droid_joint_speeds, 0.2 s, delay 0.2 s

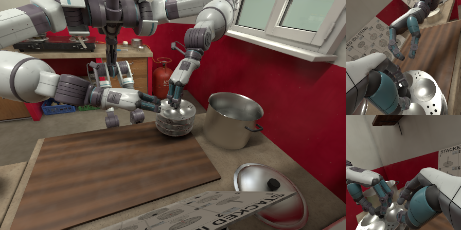R joints 98 56 -84 108 128 -11 -1, 720 -34 172, -10 84 -54, 90 31 31, 14, tips 21 41 153, 34 75 155, 9 75 155. L joints 142 46 -123 113 87 -33 17, 701 83 154, 1 0 -100, -62 79 -1, 21, tips 21 -39 152, 33 -80 154, 8 -80 153. Torso joints 407. Base. Camera 1163 -237 480, -68 45 -58, 50 86 8

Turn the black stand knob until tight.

[-0.02, 0.00, 0.02, 0.00, 0.01, -0.01, -0.01, 0.88, 0.000, 0.000, 0.000, 0.000, 0.000, 0.000, 0.000, 0.000, 0.000, -0.50, -0.04, 0.64, -0.40, 0.89, -0.69, -1.85, 0.95, -0.006, 0.005, 0.004, 0.000, 0.000, 0.000, 0.000, 0.007, -0.004, 0.002, 0.000, 0.000, 0.00]
